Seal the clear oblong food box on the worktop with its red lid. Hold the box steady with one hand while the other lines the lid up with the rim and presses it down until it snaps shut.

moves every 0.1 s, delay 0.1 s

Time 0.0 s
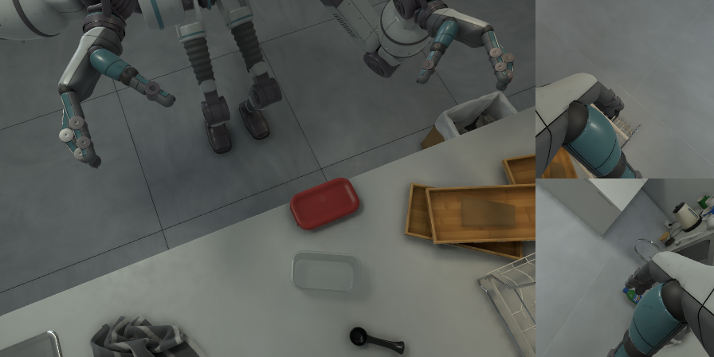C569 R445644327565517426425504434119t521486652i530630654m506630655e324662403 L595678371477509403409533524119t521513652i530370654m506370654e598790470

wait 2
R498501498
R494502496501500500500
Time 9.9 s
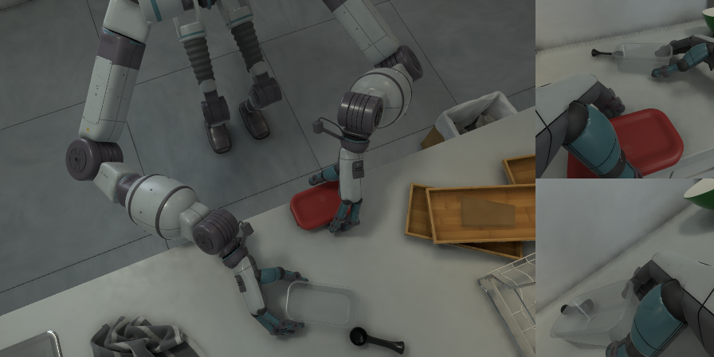C569 R519754272590541484484497401071t521512654i530605655m510604654e381769367 L536756331461591484461500592112t522508654i530376655m506376654e600772443

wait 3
L501502498
L501503497
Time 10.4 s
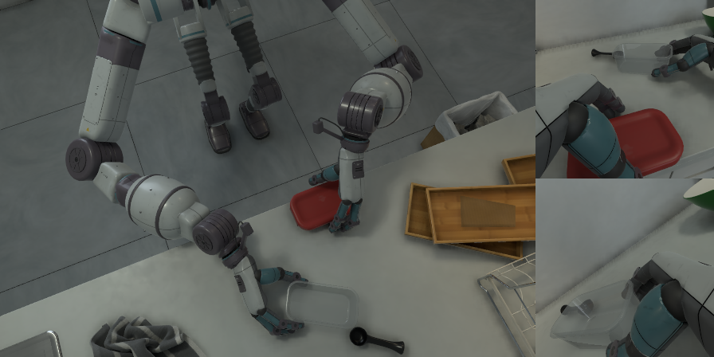C569 R519754272590541484484497401071t521512654i530604655m509604654e381769367 L536756331461591484461500592112t522508654i530376655m506376654e600772443

hold
L501502498
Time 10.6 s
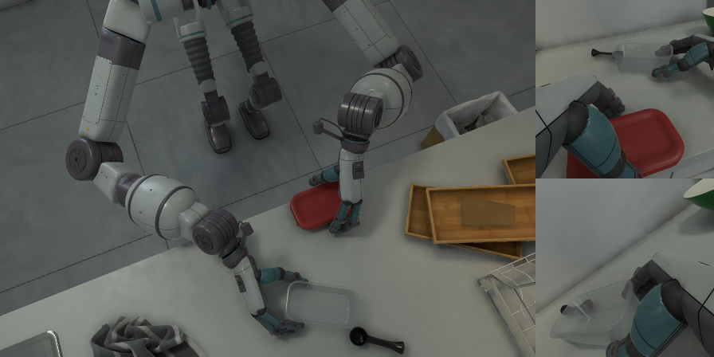C569 R519754272590541484484497401071t521512654i530604655m509604654e381769367 L536757331461591484461500592112t522508654i530376655m506376654e600773443

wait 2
L501501500t500499500i500503500m500504500
Lt500495500i500507500m500507500
Lt500492500i500509500m500510500
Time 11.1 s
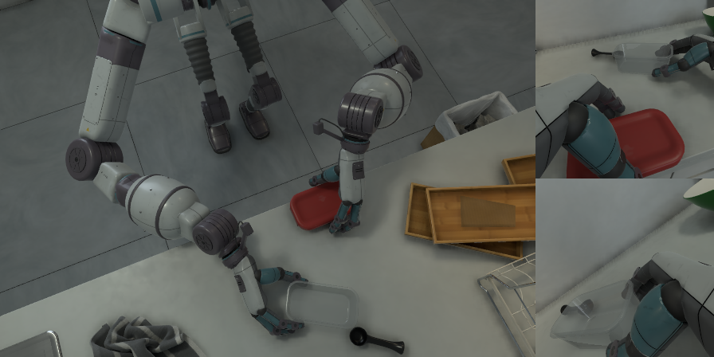C569 R519754272590541484484497401071t521512654i530604655m509604654e381769367 L536757331461591484461500592108t522507654i530378655m506378654e600773443

L500501499t500490499i500510500m500505500
Lt500492499i500504500m500505500
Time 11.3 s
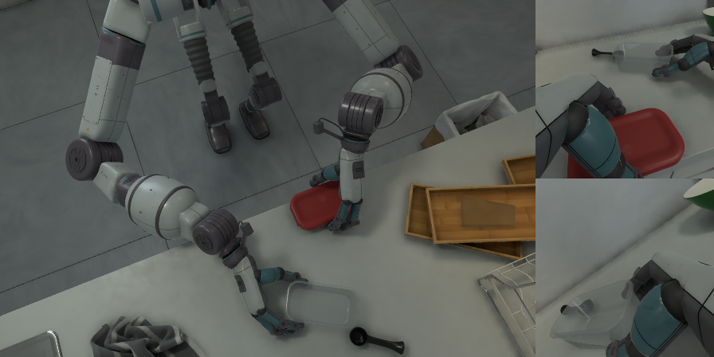C569 R519754272590541484484497401071t521512654i530604655m509604654e381769367 L536757331461591484461500592096t522501654i530384655m506384654e600773443

Lt500499500i500501500m500502500
Lt500493502i500505501m500504500
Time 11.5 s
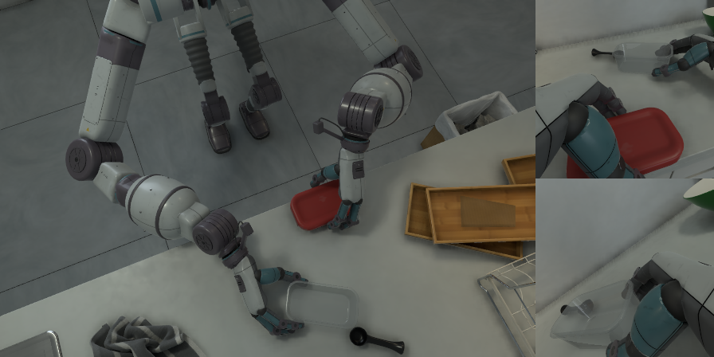C569 R519754272590541484484497401071t521512654i530604655m509604654e381769367 L536757331461591484461500592094t522500653i530385655m506385654e600773443

L501500499t500484502i500510501m500506500
Rt501508500m496496500 L501493498t500481502i500511501m500506500
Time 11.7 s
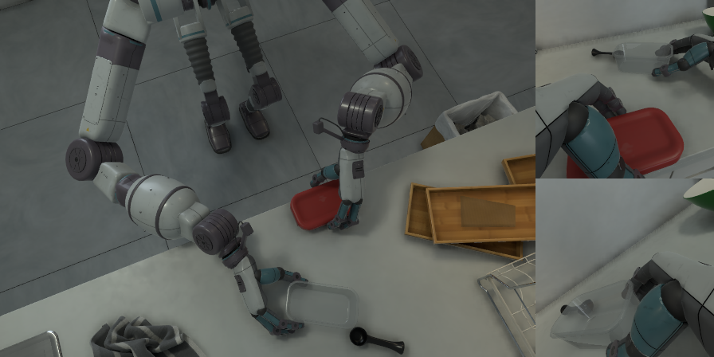C569 R519754272590541484484497401071t521512654i530604655m509604654e381769367 L536757331461591484461500592094t522500654i530386655m506386654e600773443

L500484497t500481501i500512501m500507500
L500476492500502500500
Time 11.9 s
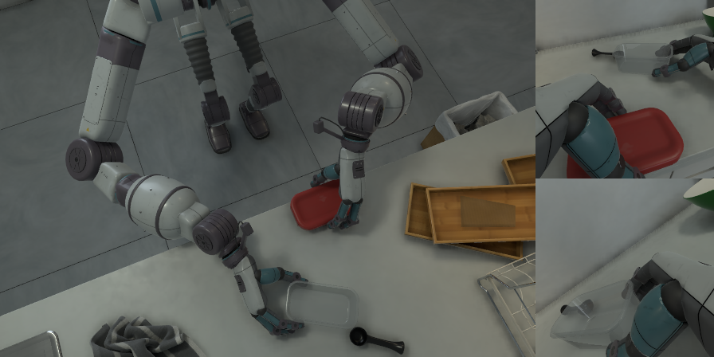C569 R519754272590541484484497401071t521512654i530604655m509604654e381769367 L536754331461591484461500592092t521499654i530386655m506386655e600771441

L500471486500504500500
L499468475500507500500
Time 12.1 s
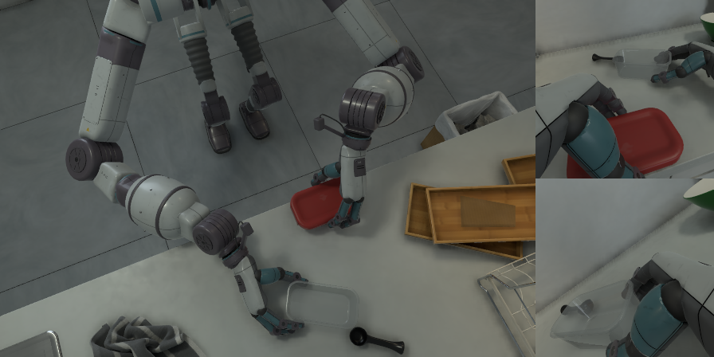C569 R519754272590541484484497401071t521512654i530604655m509604654e381769367 L536750330461591484462500593092t521499654i530386655m506386655e600769439

L497469465500510500500
L496475458500511500500
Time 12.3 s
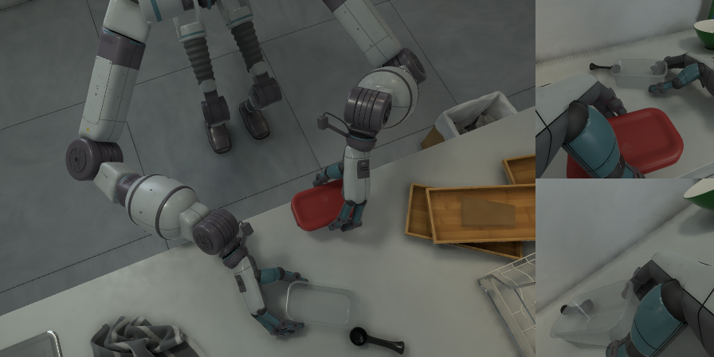C569 R519754272590541484484497401071t521512654i530604655m509604654e381769367 L536742324460591487469500595092t521499654i530386655m506386655e597762429

L496481454500512500500
L497487451499513500500e485474469
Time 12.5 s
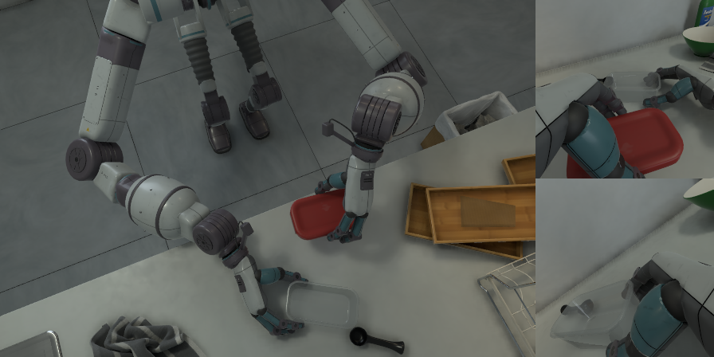C569 R519754272590541484484497401071t521512654i530604655m509604654e381769367 L535737315459591491477499597092t521499654i530386655m506386655e594756422

L497491449499513501500
L496495449499513501500t502482500i499512500
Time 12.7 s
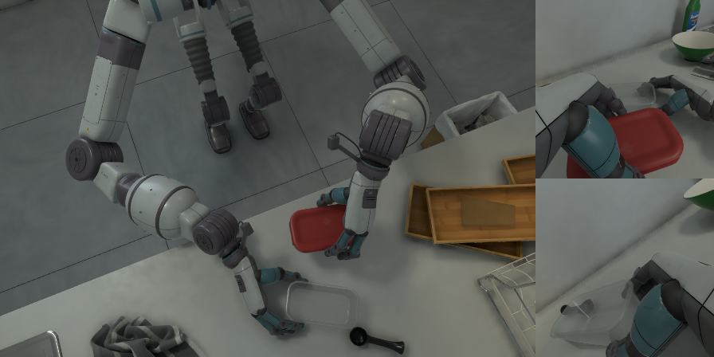C569 R519754272590541484484497401071t521512654i530604655m509604654e381768367 L534734307459591494484499599092t521499654i530386655m506386655e593753419

L495498449499513500500
L495501448499512500500
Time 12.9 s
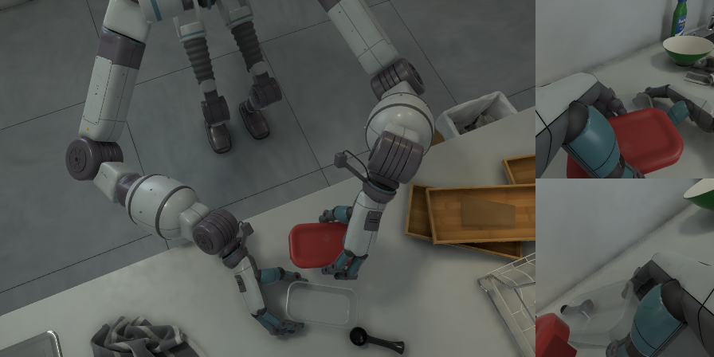C569 R519754272590541484484497401071t521512654i530604655m509604654e381768367 L533732294458591500497499600092t522499654i530387655m506386655e585745408

L496503449499510500500
L496506455499508500500
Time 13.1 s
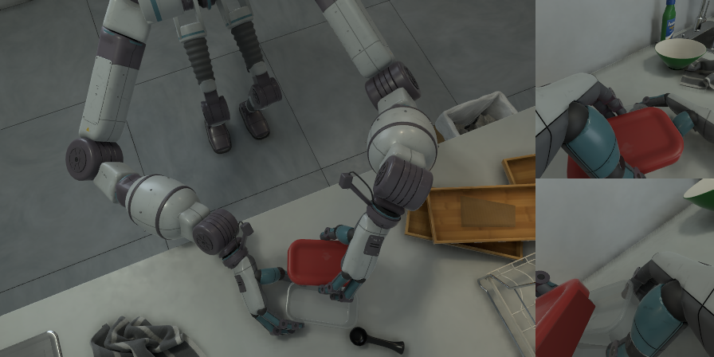C569 R519754272590541484484497401071t521512654i530604655m509604654e381768367 L532732284458591504506499600092t522499654i529387655m506386655e578738401

L497507463498505500500
L499510473499502500500
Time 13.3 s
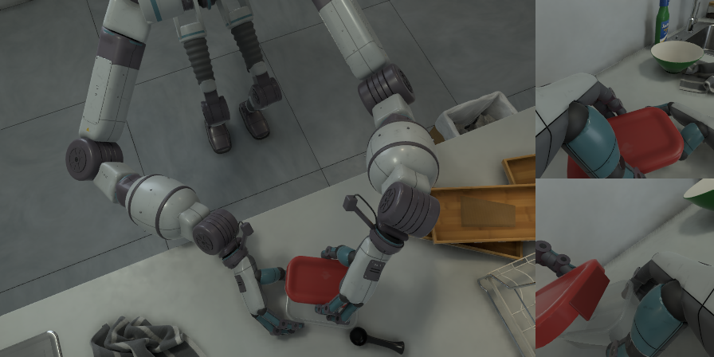C569 R519754272590541484484497401071t521512654i530604655m509604654e381768367 L531733275458590506512499599092t522499653i529387655m506386655e573733396

L500511482499500500500
R502510500 L501509491
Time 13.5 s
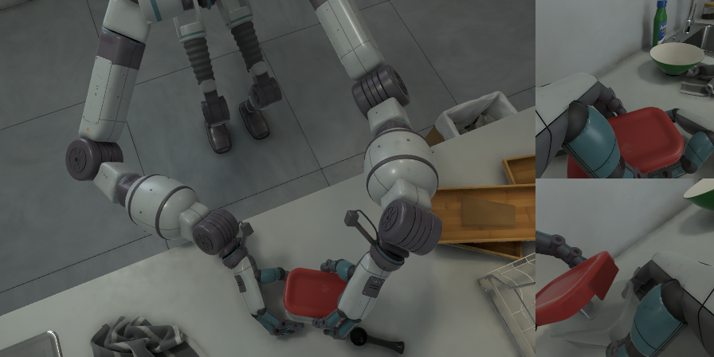C569 R519754272590541484484497401071t521512654i530604655m509604654e381768367 L531735270458590507513499599092t522499653i529387655m506386655e570731395

hold
L501503498t500482501
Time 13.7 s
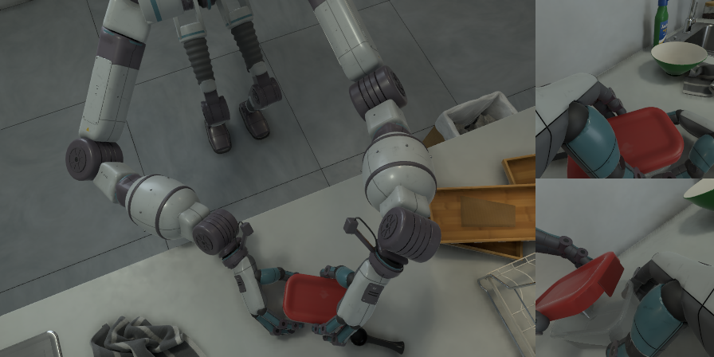C569 R519754271590541484484497401071t521512654i530604655m509604654e381768367 L531736269458590506513500599092t522499653i529387655m506386655e570731394

L500502498
L501503499
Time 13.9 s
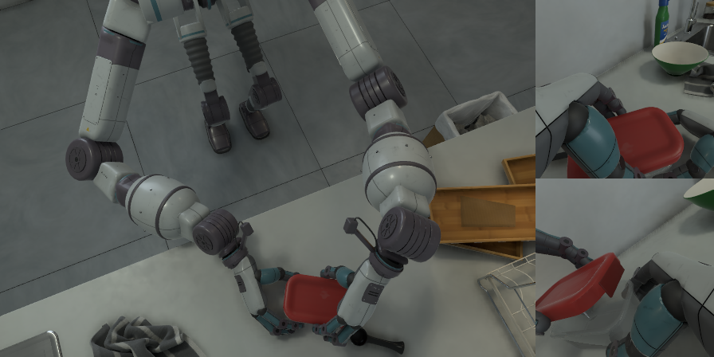C569 R519754272590541484484497401071t521512654i530604655m509604654e381768367 L531736269458591505513500599092t522499654i529387655m506386655e570731395

L506511499498500504500
L510519499497500508500
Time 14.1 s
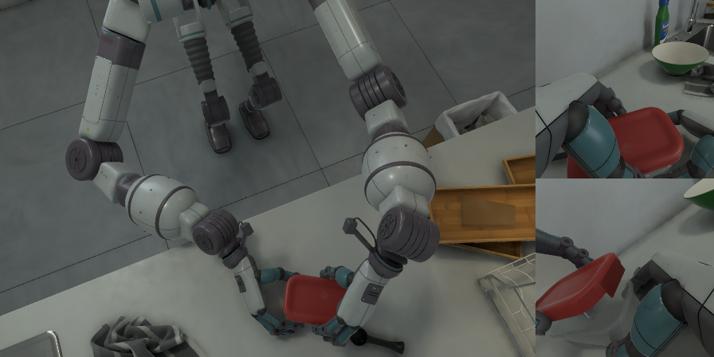C569 R519754272590541484484497401071t521512654i530604655m509604654e381768367 L531736269458590505513501599092t522499654i529387655m506386655e570733395

L509521499499500508500
L504514499500500505500
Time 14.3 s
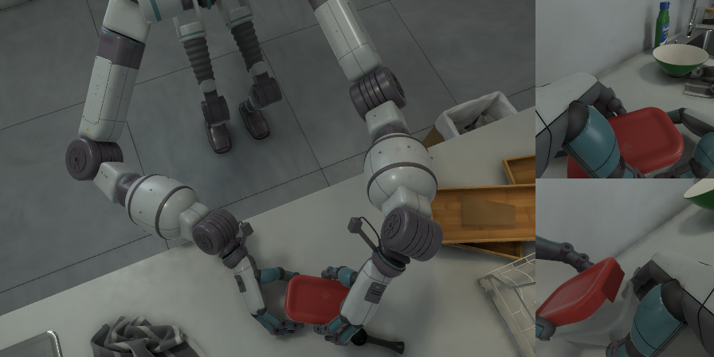C569 R519754272590541484484497401071t521512654i530604655m509604654e381768367 L533741269452588503513504599092t522499654i529387655m506386655e571738397

L496508499
L492504500500500499500
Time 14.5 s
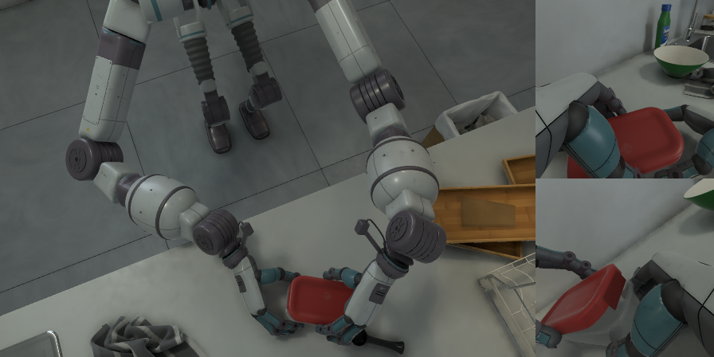C569 R519754271590541484484497401071t521512654i530604655m509604654e381768367 L533743269449586503513504599092t522499654i529387655m506386655e571739398

L493504500497500494500
L496505501493501491500
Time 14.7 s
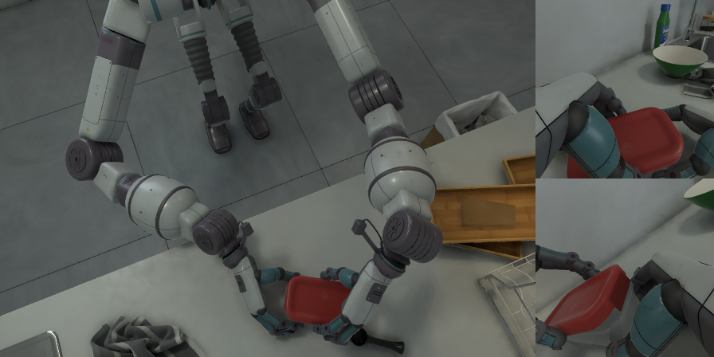C569 R519754272590541484484497401071t521512654i530604655m509604654e381768367 L531743270451587502513504599092t522499653i529387655m506386655e571740398

L500506501492501494500e510511509
L503507500493501498500
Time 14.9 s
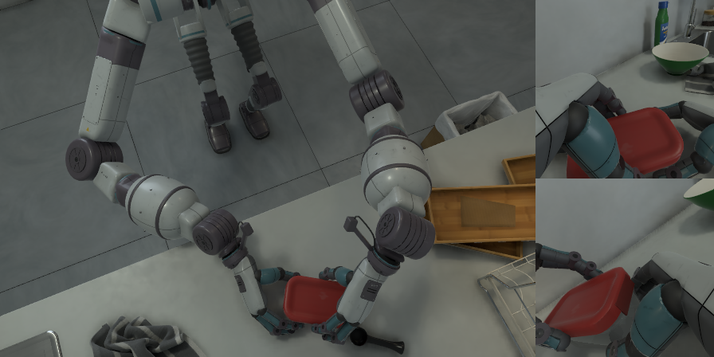C569 R519754272590541484484497401071t522512654i530605655m509604654e381768367 L531744270457590497514510599092t522499653i529387655m506386655e573743400

L504506495495501500500
L502504490499500501500
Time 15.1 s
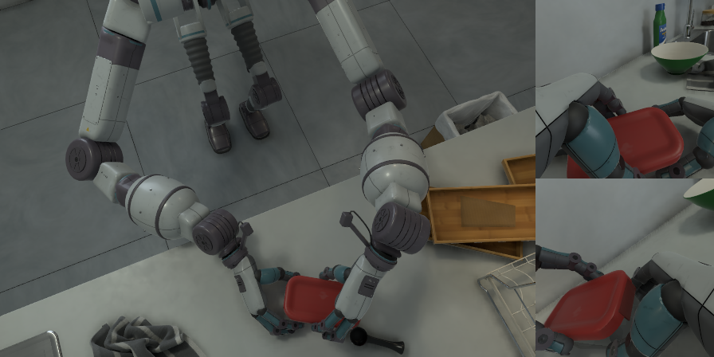C569 R519754272590541484484497401071t522512654i530605655m509604654e381769367 L531745270458591493515514598092t522499654i529387655m506386655e574744401

L501504489505500500500t499481501i501511501
L500504492510500499500
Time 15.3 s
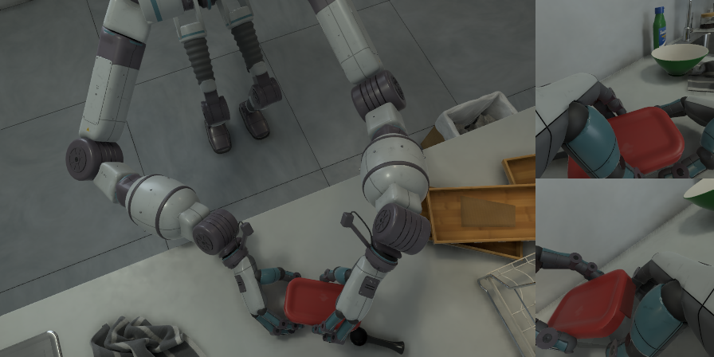C569 R519754271590541484484497401071t523513654i530605655m509604654e381769366 L531746268457590494515514598092t523500653i529388655m506387655e572742399

L499505495508499499500
L498507498505498499500
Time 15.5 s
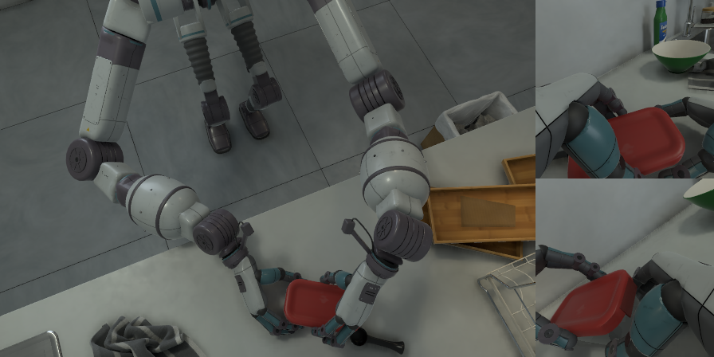C569 R519754271590541484484497401071t523513654i530606655m509604654e381769366 L532746267458591499515508599092t522501653i530388655m506388655e571739398

L500507501
L501506502
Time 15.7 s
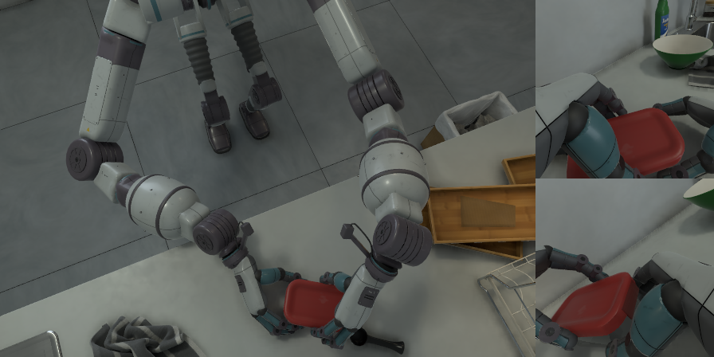C569 R519754271590541484484497401071t522513654i530605655m509604654e381769367 L531747268459591502514504599092t521500653i530388655m506387655e570738397

hold
L501504500
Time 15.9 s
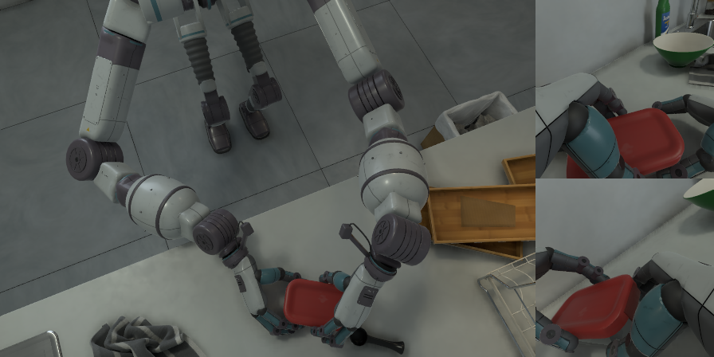C569 R519754272590541484484497401071t521513654i530605655m509604654e381769367 L531747268459591502513503599092t522500654i530387655m506387655e571739397

hold
hold
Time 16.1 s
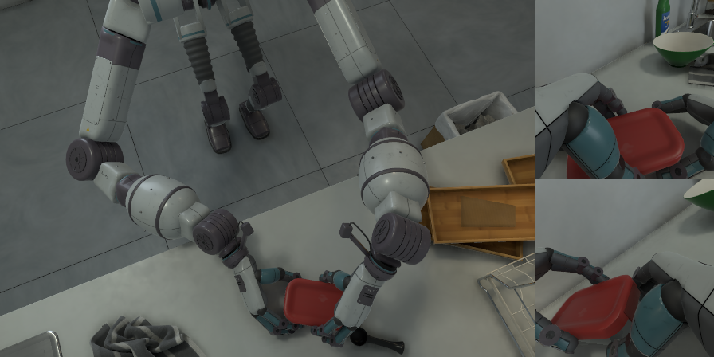C569 R519754272590541484484497401071t521513654i530605655m509604654e381769367 L531747269459591502513503599093t522500654i530387655m506386654e571739397

Lt500485501i499508500m500505499
Lt500495501i500503500m500502500
Lt500501500i501500500m500500501
Li501500500m500499500
Lt500501500i500499500
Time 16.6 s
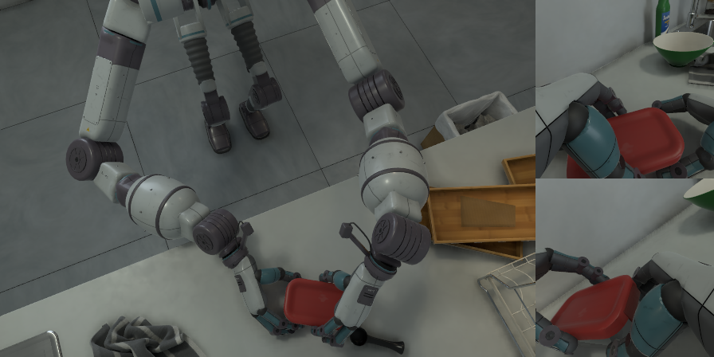C569 R519754272590541484484497401071t521513654i530605655m509604654e381769367 L531748269459591502513503599095t522501654i531386655m506386655e571739397

L500502499m500499499
Lt500503500i500497500m500497500
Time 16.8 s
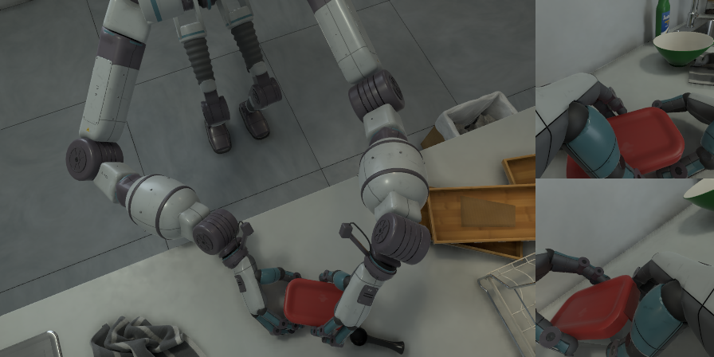C569 R519754272590541484484497401071t521513654i530605655m509604654e381769367 L531748269459591502513504599096t522502653i531385655m506385655e571739397

Lt500506500i500493500m500491500
Lt500507499i499491500m500491500
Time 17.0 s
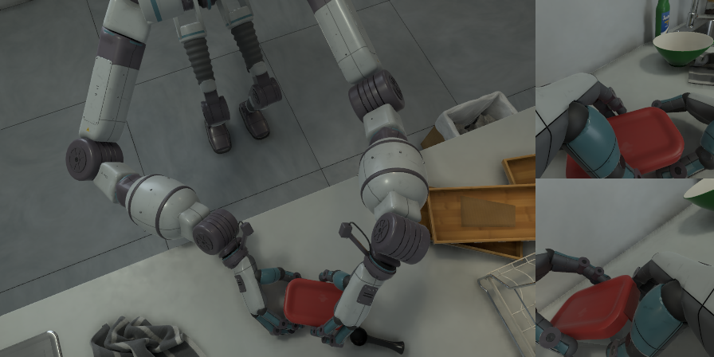C569 R519754272590541484484497401071t521513654i530605655m509604654e381769367 L531748269459591502513504599104t522505654i531381655m506381655e571739397

Lt500504500
hold
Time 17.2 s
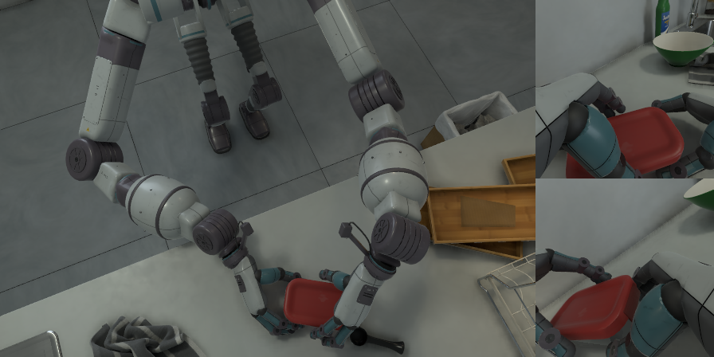C569 R519754272590541484484497401071t521513654i530605655m509604654e381769367 L531748269459591502513504599114t522509653i530375655m506375654e571739397

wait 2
L501501498
hold
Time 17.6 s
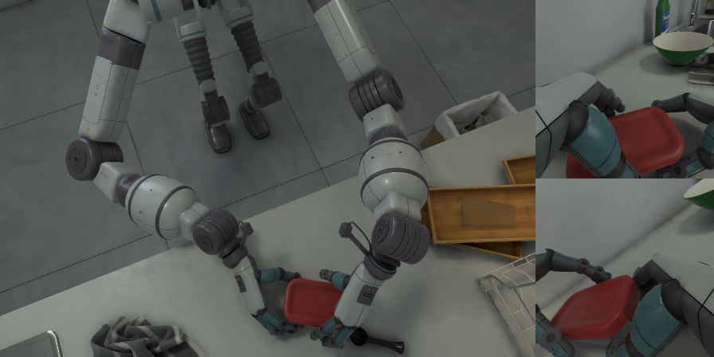C569 R519754272590541484484497401071t521513654i530605655m509604654e381769367 L531748269459591502513504599114t522509653i530375655m506375654e571739397

hold
hold
